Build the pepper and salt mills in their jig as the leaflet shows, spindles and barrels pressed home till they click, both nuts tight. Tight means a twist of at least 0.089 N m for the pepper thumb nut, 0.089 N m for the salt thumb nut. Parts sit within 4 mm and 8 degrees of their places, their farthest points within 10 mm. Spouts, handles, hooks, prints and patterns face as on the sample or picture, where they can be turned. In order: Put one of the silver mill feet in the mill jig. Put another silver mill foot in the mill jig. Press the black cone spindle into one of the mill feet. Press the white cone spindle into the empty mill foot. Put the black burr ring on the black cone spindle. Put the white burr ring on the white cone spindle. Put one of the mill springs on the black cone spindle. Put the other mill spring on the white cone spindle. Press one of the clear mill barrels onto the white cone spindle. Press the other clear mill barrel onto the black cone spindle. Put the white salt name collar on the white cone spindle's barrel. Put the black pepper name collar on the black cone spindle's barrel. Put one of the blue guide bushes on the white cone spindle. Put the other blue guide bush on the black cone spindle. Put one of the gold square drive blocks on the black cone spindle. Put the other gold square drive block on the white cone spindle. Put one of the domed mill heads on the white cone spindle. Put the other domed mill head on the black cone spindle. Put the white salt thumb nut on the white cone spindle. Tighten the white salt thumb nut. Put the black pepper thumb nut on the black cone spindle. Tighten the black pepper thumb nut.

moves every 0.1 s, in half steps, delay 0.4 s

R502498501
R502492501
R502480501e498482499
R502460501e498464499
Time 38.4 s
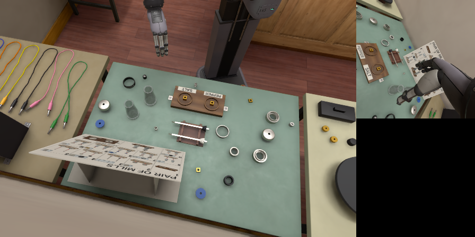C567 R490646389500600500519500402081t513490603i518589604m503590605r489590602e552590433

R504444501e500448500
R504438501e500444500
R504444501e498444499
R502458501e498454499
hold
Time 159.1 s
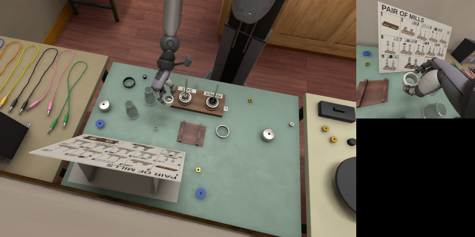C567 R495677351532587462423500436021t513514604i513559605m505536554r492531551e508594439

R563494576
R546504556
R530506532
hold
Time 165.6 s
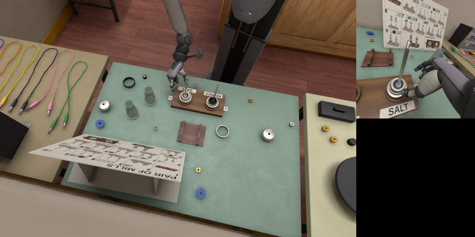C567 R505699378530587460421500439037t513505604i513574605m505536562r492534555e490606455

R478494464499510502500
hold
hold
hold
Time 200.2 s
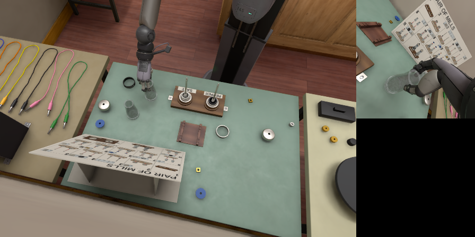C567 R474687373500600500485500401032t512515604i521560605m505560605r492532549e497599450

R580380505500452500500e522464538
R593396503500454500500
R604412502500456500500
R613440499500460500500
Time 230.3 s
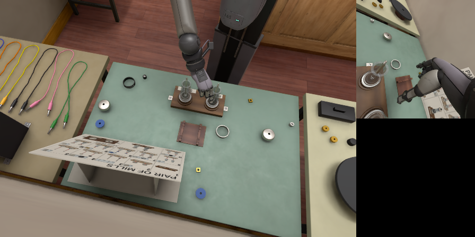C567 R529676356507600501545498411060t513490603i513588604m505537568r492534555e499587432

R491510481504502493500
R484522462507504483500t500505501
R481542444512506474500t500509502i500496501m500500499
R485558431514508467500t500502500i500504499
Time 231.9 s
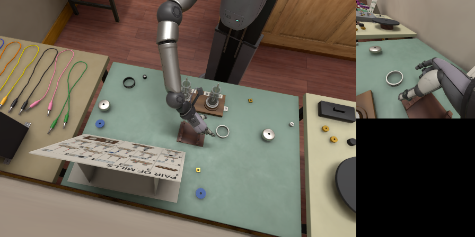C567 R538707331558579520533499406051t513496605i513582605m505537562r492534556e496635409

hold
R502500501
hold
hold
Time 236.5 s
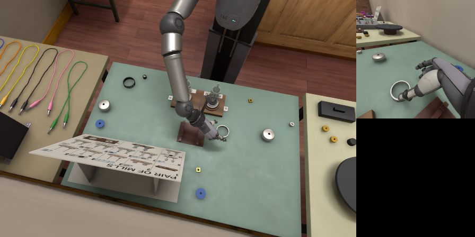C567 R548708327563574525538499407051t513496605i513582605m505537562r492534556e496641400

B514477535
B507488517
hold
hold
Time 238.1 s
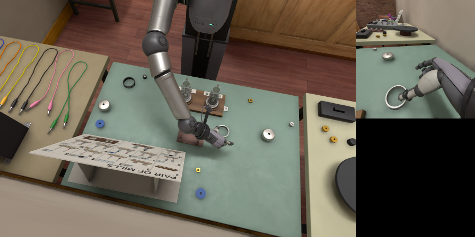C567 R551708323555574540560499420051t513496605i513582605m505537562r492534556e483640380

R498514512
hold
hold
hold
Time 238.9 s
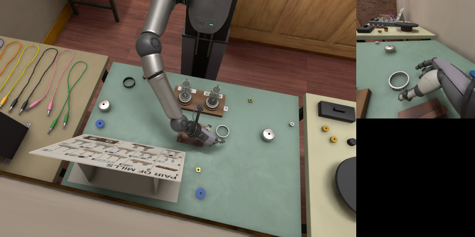C567 R545714327554573541561500420051t513496605i513582605m505537562r492534556e478643382

R533538523
R527532521
R520524517
R514514510
hold
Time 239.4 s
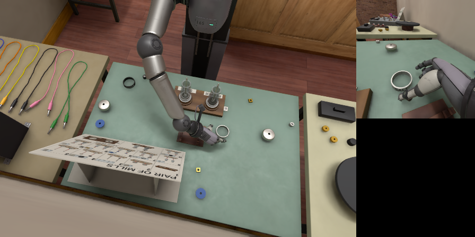C567 R548718329554573541561500421051t513496605i513582605m505537562r492534556e479645382

hold
hold
R501500502
hold
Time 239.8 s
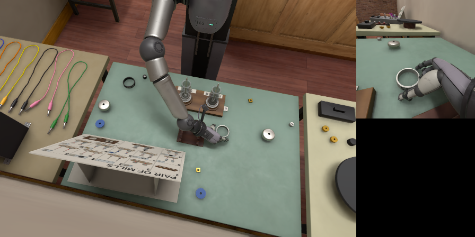C567 R552722332554573541561500421051t513496605i513582605m505537562r492534556e481648382

Rt500504500i500494500
hold
Rt500504500i500495500
Rt500503500i500495500
Rt500504500i500494500
hold
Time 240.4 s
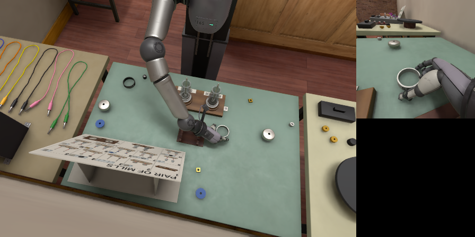C567 R552723332554573541561500420048t513498605i513579605m505537562r492534556e481649382

Rt500503500i500495500
Rt500503500i500495500
Ri500495500
Rt500501500i500497500
Rt500506500i500494500m500500498r500500498
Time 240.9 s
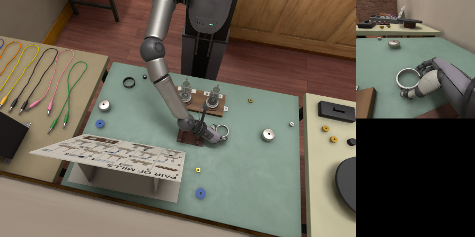C567 R552723332554573541561500420038t513503605i513571605m505537562r492534556e481649382

Rt500511500i500490499m500500497
Rt501511500i501490499r500500497
Rt501513500i501488499m500500497
Rr500500498
Rm500500497r500500498
Rr500500498
hold
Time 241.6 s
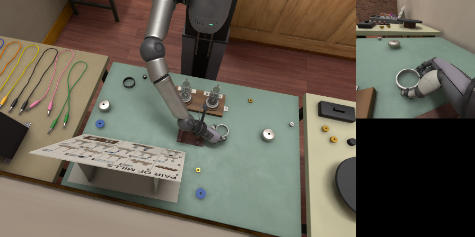C567 R552723332554573541561500420035t513505605i513568605m505537560r492534553e481649382

Rm500500498r500498499
hold
hold
Rr500499501
Rr500499501
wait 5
R502476501
R500450500500502500500
R494414500500512500500
R485392500500524500500
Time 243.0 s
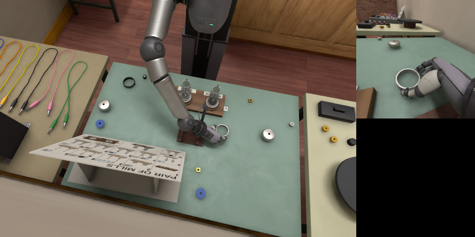C567 R552723332554573541561500420035t513505605i513568605m505537555r492531551e481649382

R473380498500536500500
R464380495500542500500
R459386492500546500500
R455392489500546500500
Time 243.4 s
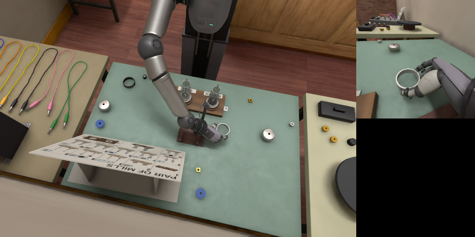C567 R552717332555573540559500420035t513505605i513568605m505537555r492531551e479643382

R454398486500546500500
R453404484500546500500
R451406481501546498500
R450412479501546498500
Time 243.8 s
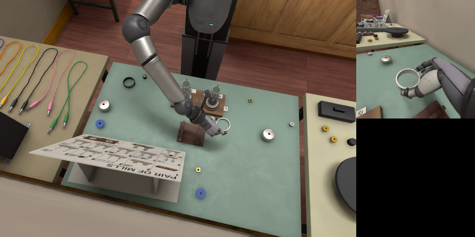C567 R547698330562573527541500409035t513505605i513568605m505537555r492531551e469626385

R447418475500544500500
R445430475502542501500
R450446479502534501500
R460464481500526500500
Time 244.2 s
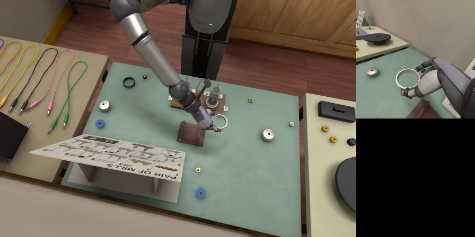C567 R539683327567573511516500401035t513505605i513568605m505537555r492531551e463612392

R474480488
hold
hold
hold
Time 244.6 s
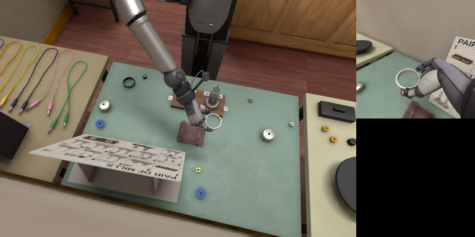C567 R530671322568573495493500400035t513505605i513568605m505537555r492531551e463601398

hold
B499501499
B494503495
B484508486
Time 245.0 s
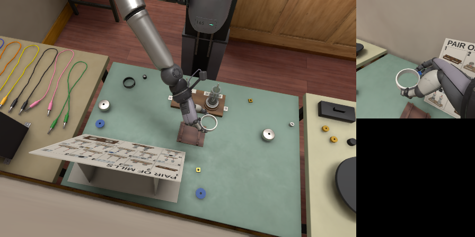C567 R527668321568573491486500401035t513505605i513568605m505537555r492531551e463598400

B471515475
R507494511 B460521465
B452525457
B446529452
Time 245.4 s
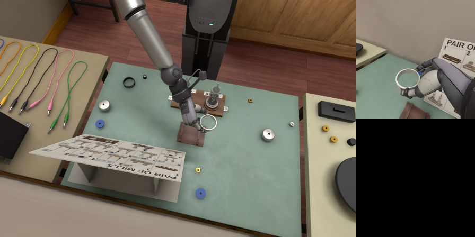C567 R526669321568573490485500401035t513505605i513568605m505537555r492531551e464598401

B443531449
B443532448
B445530449
B449528454
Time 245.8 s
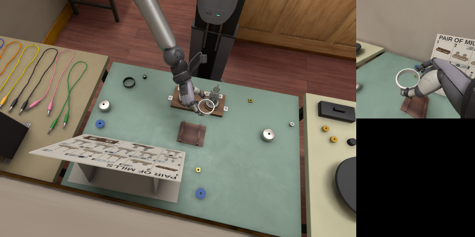C567 R525668339566573483475500403035t513505605i513568605m505537555r492531551e470598421

B456523460
B465518468
B476512478
B488506490
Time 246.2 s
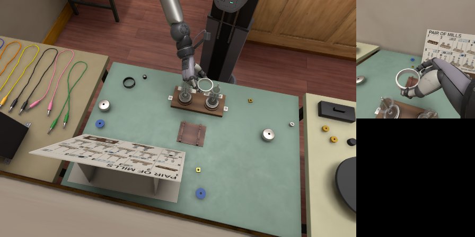C567 R526668362563573473461500408035t513505605i513568605m505537555r492531551e484598451

hold
hold
hold
hold
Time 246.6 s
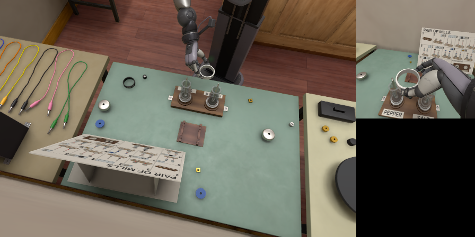C567 R529668375560573468453500412035t513505605i513568605m505537555r492531551e495598470

hold
R485496502500508500500
R460496500500516500500
R432502502500526500500
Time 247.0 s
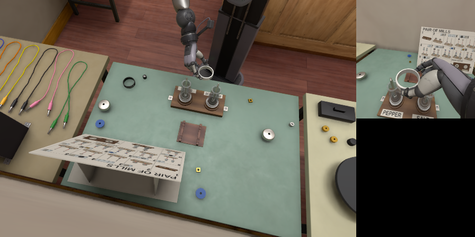C567 R528669374561573468453500412035t513505605i513568605m505537555r492531551e495598471

R419508507499532502500
R424514508499528502500
R439516509499522502500
R463512505
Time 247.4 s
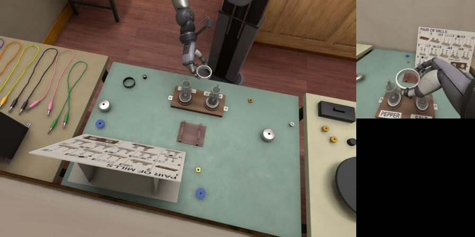C567 R525668375559573465449500414035t513505605i513568605m505537555r492531551e495598471

R482506503
hold
R502500501500502500500
hold
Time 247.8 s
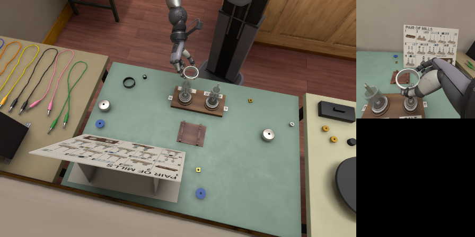C567 R513670375553573457437500422035t513505605i513568605m505537555r492531551e492599474

hold
hold
R499504498
R497510495
R495512494
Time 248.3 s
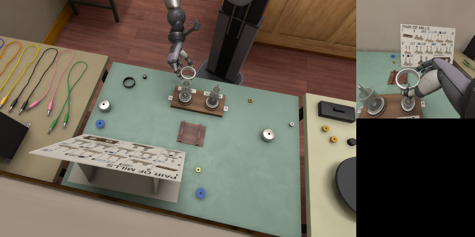C567 R511671376552573456436499423035t513505605i513568605m505537555r492531551e491600475

R499514496
R501514498
R502516499
R502522501
R502530501
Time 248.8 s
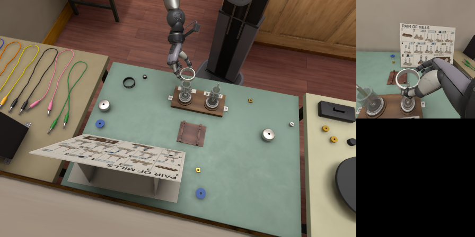C567 R510672375552573456435500424035t513505605i513568605m505537555r492531551e491601474

R502544501
R502560501
R502582501
R502600501
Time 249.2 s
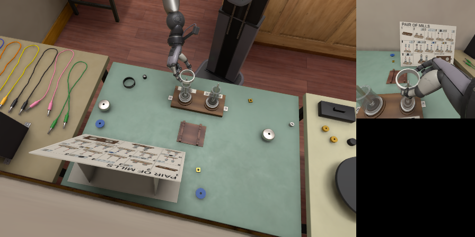C567 R510675375552573456436500424035t513505605i513568605m505537555r492531551e490604474

R504612501
R502614501500500500500
R502598501
R502578501
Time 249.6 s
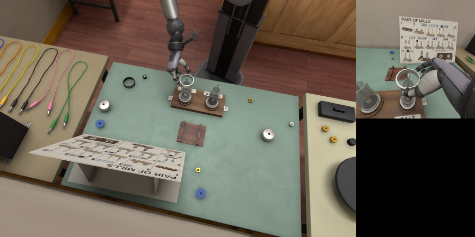C567 R510684375552573456436499424035t513505605i513568605m505537555r492531551e486612472

R504554501
R504536501
R504520501
hold
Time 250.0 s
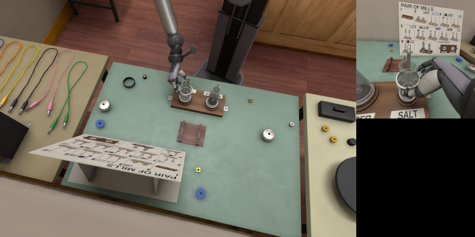C567 R510702375552573456436500423035t513505605i513568605m505537555r492531551e483628470

hold
hold
Rt501509500i501491499r500499501
Rt500503500i500497500r500499500
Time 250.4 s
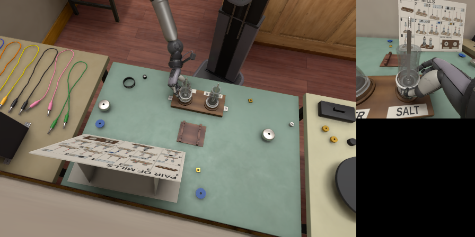C567 R510709375552573456436500423035t513505605i513568605m505537555r492531551e483635470

Rt500499500i500501500r500501500
Rt500498500i500502500r500501499
Rt500497500i500503500
Rt500496500i500504500
Rt500491500i500513500m500500503r500501502
Rt500494500m500500505r500502503
Rt500498500m500500505r500502503
Rt500501500m500500504r500501503
Rm500500503r500501502
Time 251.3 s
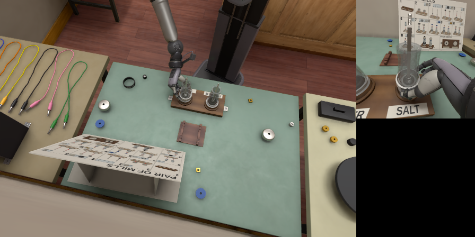C567 R510710375552573456436500423040t513501605i513571606m505537555r492531551e483635470

hold
hold
R488480511
R474464523
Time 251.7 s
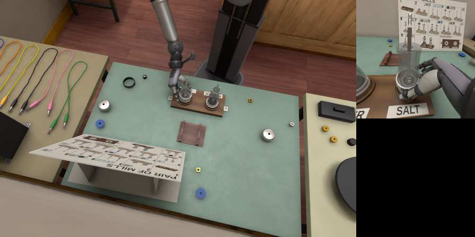C567 R510709375552573456436500423051t513496605i513583605m505537561r492533555e483635470

R449452543
R431454556
R409466566
R394480566
R383498561
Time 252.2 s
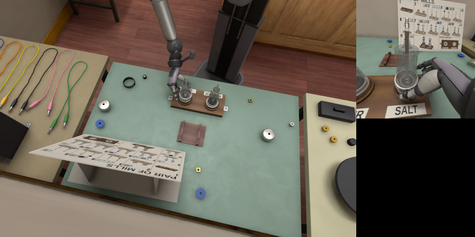C567 R509707376552573456436500423051t513496605i513583605m505537562r492534555e482633472

R377510555500502500500
R375518548
R372524543502504501500
R371526538502504501500
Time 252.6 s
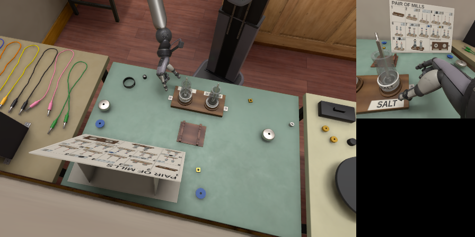C567 R496701385552573456436499424051t513496605i513583605m505537562r492534555e477628483

R371530538502504501500
R372532536500504500500
R374534537500504500500
R378534538
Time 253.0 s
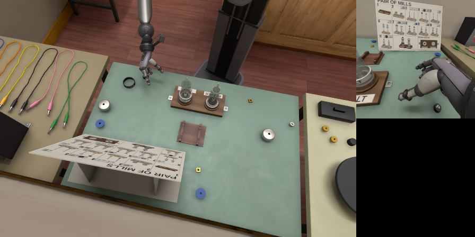C567 R475704393552573455435500424051t513496605i513583605m505537562r492534555e474632493

R388532537
R410526533
R434518526
R462510516
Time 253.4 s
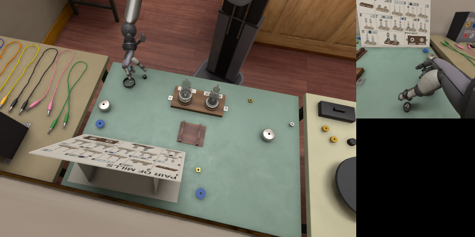C567 R454709399551573455433500425051t513496605i513583605m505537562r492534555e474640495

hold
hold
hold
R502498501
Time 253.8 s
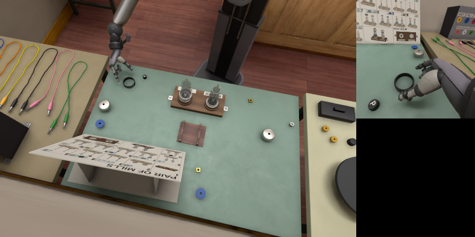C567 R438714404551573455433501426051t513496605i513583605m505537562r492534555e476648490

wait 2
R513512491
R524526482
R532536476
R533536474
R527530479
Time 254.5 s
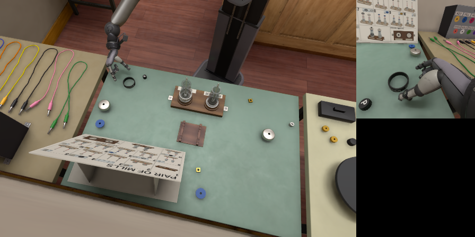C567 R436715405551573454433500426051t513496605i513583605m505537562r492534555e477650488

R522524484
hold
hold
hold
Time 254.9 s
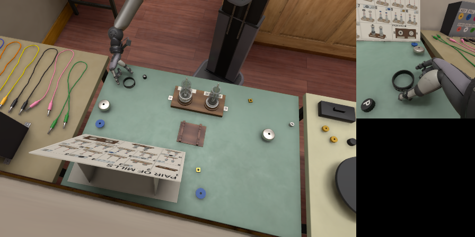C567 R440720402551573454433500426051t513496605i513583605m505537562r492534555e478653486

hold
hold
hold
hold
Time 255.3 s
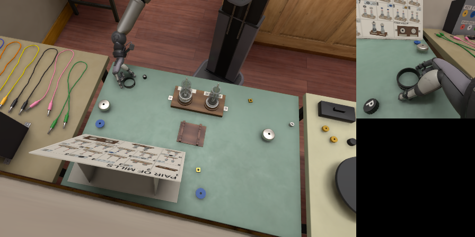C567 R442723400551573454433500426051t513496605i513583605m505537562r492534555e479655484

hold
R502496499
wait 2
R502498501
hold
Rt500503500i500496500
hold
Rt500503500i500496500
Rt500503500i500496500
Ri500496500
Rt500503500i500496500
Ri500496500
Rt500503500i500496500
Ri500496500
Rt500502500i500496500
Rt500502500i500496500
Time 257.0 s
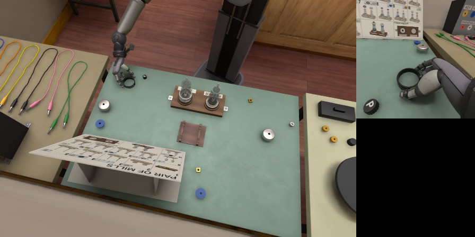C567 R442723400551573454433500426041t513502605i513574606m505537562r492534555e479655484

Rt500499500i500500499
Rt500502500i500497500
Rt500507500i500493500m500500498r500500498
Rt500511500i500489500m500500497
Ri501490499r500500497
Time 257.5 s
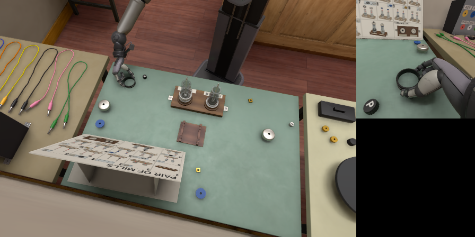C567 R442723400551573454433500426037t513504605i513570606m505537562r492534555e479655484

Rt500512500i501489499m500500497
Rr500500498
Rm500500497r500500498
Rt501512499i501489499r500500498
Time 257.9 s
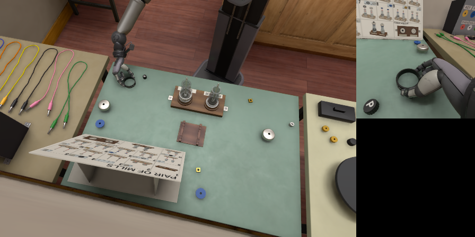C567 R442723400551573454433500426035t513505605i512568606m505537560r492534553e479655484

hold
Rm500500498r500498499
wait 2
Rr500499501
Rr500499501
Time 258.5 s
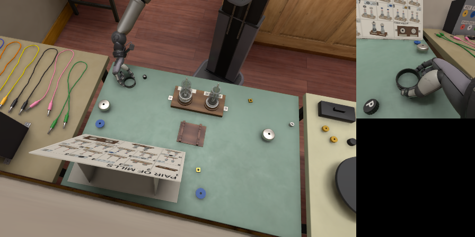C567 R442723400551573454433500426035t513505605i513568605m505537556r492534550e479655484

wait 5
R502472501500502500500
R502448501500508500500
R505424506500520500500
R509418513500532500500
R511418520500542500500
R514422523500548500500
